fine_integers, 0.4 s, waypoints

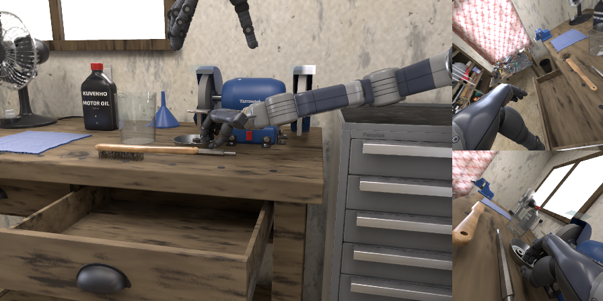R 704 -343 901, 51 -24 -83, 75 -35 56, 9, tips 16 38 122, 21 61 124, 4 63 125, -12 64 122, -28 66 109. L 590 17 1154, 2 -9 -100, -97 -23 0, 96, tips 15 12 123, 21 -106 124, 4 -106 125, -13 -107 122, -28 -104 102. Camera 431 618 1134, 22 -94 -25, -97 -23 0
70357,-34277,90109,22003,13974,4280,947,1585,3762,12221,2096,6121,12447,409,6297,12454,-1245,6388,12175,-2763,6608,10935,59034,1652,115382,24165,-19138,1161,9600,1506,1197,12309,2109,-10566,12423,399,-10620,12530,-1254,-10688,12155,-2815,-10438,10221

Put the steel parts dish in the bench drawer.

70377,-34276,90095,22002,13959,4285,973,1504,3570,12414,2095,5971,12515,411,5959,12517,-1244,5876,12175,-2764,6096,10935,59058,1657,115360,24161,-19138,1179,9600,1506,1197,12309,2109,-10566,12423,399,-10620,12530,-1254,-10688,12155,-2815,-10438,10221
